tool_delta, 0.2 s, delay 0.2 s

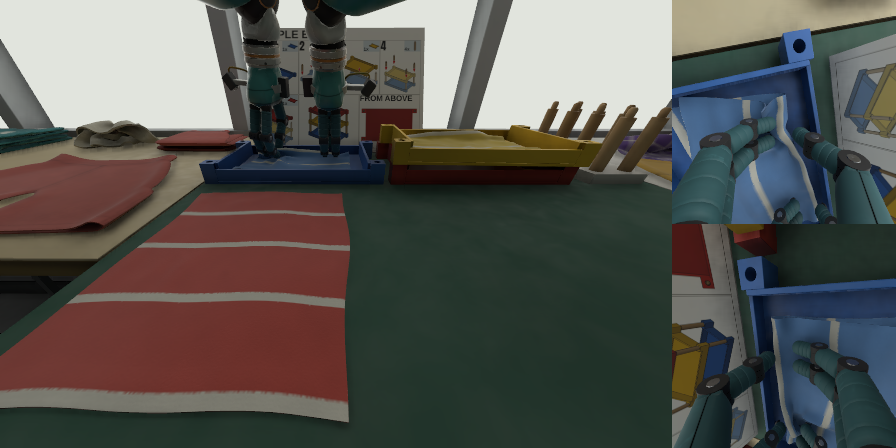R -13 114 507, 0 95 31, 1 31 -95, 18, tips 0 -18 145, 12 17 147, -12 17 146. L -133 115 501, -6 98 19, 27 -17 95, 18, tips 0 18 146, 12 -17 146, -12 -17 147. Base. Head 0 32. Camera 147, 0 53 85, 100 0 0

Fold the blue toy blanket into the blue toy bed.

R500495473499500500499t500500500i500500500m500501500 L502501473500499493501t500501500i500499500m500500500 B500500500
